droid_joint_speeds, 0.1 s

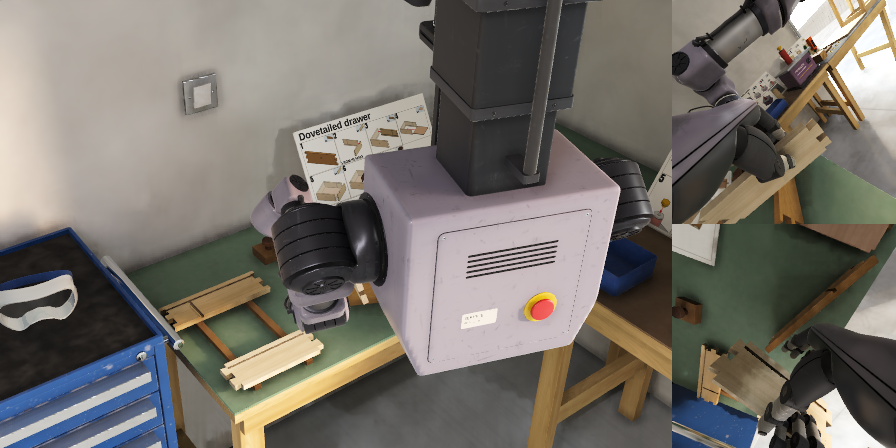R joints 40 -9 53 26 -88 92, 618 -34 170, -2 94 -33, 8 -33 -94, 96, tips 15 -9 124, 26 102 125, 5 102 126, -16 102 121, -39 99 105. L joints 33 -11 68 47 -97 -85, 544 4 179, 1 -33 -95, 13 94 -32, 6, tips 15 -36 124, 21 -57 125, 5 -56 125, -11 -54 122, -29 -53 110. Torso joints 575. Base. Camera -873 471 1281, 80 -24 -55, -29 -96 1

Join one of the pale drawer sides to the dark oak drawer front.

[-0.18, 0.11, 0.19, -0.02, 0.32, -0.92, 0.04, 0.001, 0.025, 0.002, -0.002, -0.024, 0.000, 0.000, -0.027, 0.000, 0.006, -0.031, 0.000, 0.000, -0.011, 0.004, -0.15, 0.07, 0.27, -0.35, 0.10, 0.34, 1.00, 0.000, 0.000, 0.000, 0.000, 0.000, 0.000, 0.000, 0.000, 0.000, 0.000, 0.000, 0.000, 0.000, 0.000, 0.000, 0.000, 0.000, 0.000, 0.00]
